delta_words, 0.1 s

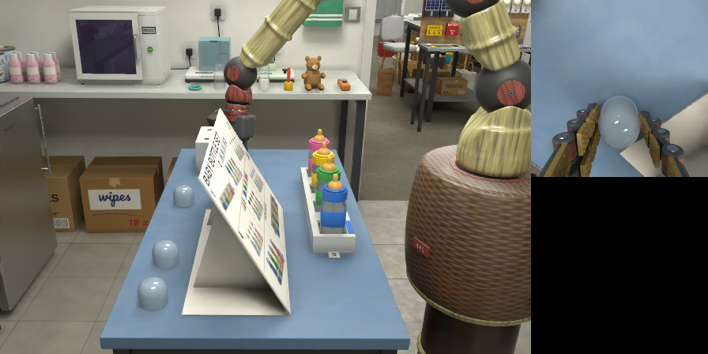R -87 525 1228, -10 99 -12, 79 0 -62, 48. Base. Camera 578, 0 39 92, 100 -1 0

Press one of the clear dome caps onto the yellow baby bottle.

R right 18 up 21 away 47 tipaway 0 close 9 B500500500
